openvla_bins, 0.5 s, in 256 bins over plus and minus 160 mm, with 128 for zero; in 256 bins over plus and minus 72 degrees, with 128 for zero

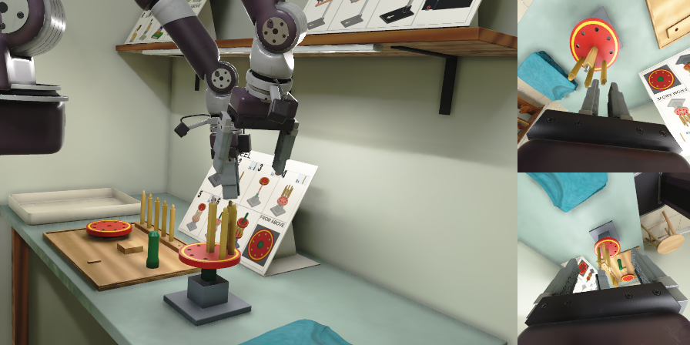R -15 -14 810, -21 86 46, -92 -1 -40, 94. L -55 38 1002, 8 99 15, 12 -16 98, 20. Base. Camera 1225, 7 -98 -17

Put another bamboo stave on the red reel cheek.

128 128 128 128 128 128 255 101 104 178 130 104 125 97 128 128 128
